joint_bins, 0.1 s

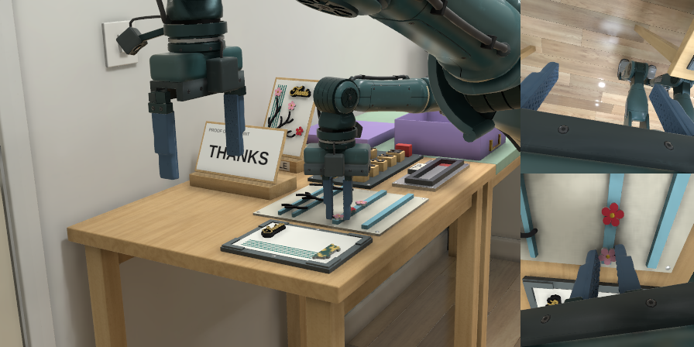R joints 63 27 -75 102 67 -97 140, 423 -77 24, 0 -1 -100, -94 -35 0, 20. L joints -11 112 20 117 113 -88 33, 353 369 232, 0 0 -100, 0 -100 0, 110. Torso joints 334. Base. Camera -160 984 420, 56 -79 -26, -82 -57 -4

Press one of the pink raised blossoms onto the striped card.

129 128 129 128 129 127 128 0 128 128 128 128 128 128 128 255 128 128 128 128
